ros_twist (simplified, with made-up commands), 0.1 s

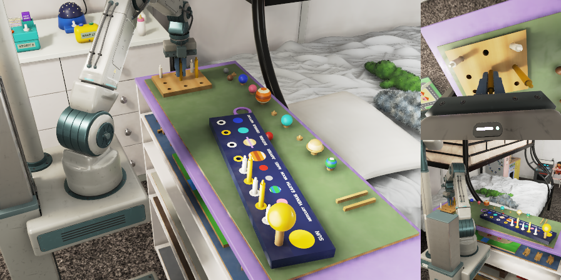R 467 399 55, -1 0 -100, 98 -20 -1, 11. Base. Camera -49 -999 754, 34 76 -56, 91 -42 -1

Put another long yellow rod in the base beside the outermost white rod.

twist: {linear: {x: 0.000, y: 0.001, z: 0.029}, angular: {x: 0.00, y: 0.00, z: 0.00}}
gripper: {position: 0.000}
cmd_vel: {linear: {x: 0.000, y: 0.000}, angular: {z: 0.00}}
